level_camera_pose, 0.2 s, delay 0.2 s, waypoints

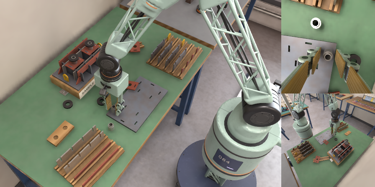R -89 1137 775, 0 100 0, -84 0 54, 45. Base. Camera 2001, 3 80 60, 100 -3 0
R478784444500600500416500554045 B500500500

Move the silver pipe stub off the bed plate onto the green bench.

R478784444500600500416500554000
